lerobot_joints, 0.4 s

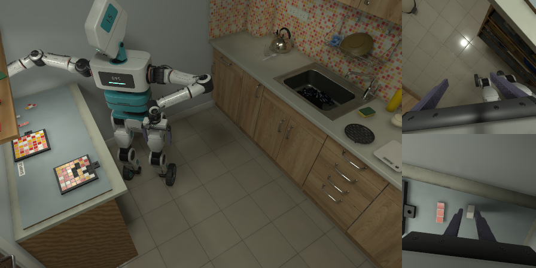R joints 54 100 -78 56 109 -75 -2, 211 -773 61, 0 0 -100, -70 -71 -1, 38. L joints 119 66 -123 131 95 -78 61, 340 270 106, 0 0 -100, 0 -100 0, 128. Torso joints 393. Base. Camera 1350 669 1256, -69 -10 -72, -15 99 1
{"right_j1.pos": 54.5, "right_j2.pos": 100.2, "right_j3.pos": -77.9, "right_j4.pos": 55.5, "right_j5.pos": 108.7, "right_j6.pos": -74.8, "right_j7.pos": -1.8, "right_grip.pos": 30, "left_j1.pos": 119.0, "left_j2.pos": 65.6, "left_j3.pos": -123.3, "left_j4.pos": 130.5, "left_j5.pos": 94.7, "left_j6.pos": -77.5, "left_j7.pos": 60.9, "left_grip.pos": 100, "t1.pos": 393.1, "forward.pos": 0.0, "left.pos": 0.0, "turn_left.pos": 0.0}

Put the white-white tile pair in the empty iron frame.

{"right_j1.pos": 54.1, "right_j2.pos": 99.3, "right_j3.pos": -79.2, "right_j4.pos": 53.8, "right_j5.pos": 109.5, "right_j6.pos": -73.6, "right_j7.pos": -3.0, "right_grip.pos": 30, "left_j1.pos": 119.0, "left_j2.pos": 65.6, "left_j3.pos": -123.3, "left_j4.pos": 130.5, "left_j5.pos": 94.7, "left_j6.pos": -77.6, "left_j7.pos": 61.0, "left_grip.pos": 100, "t1.pos": 393.1, "forward.pos": 0.0, "left.pos": 0.1, "turn_left.pos": 0.0}
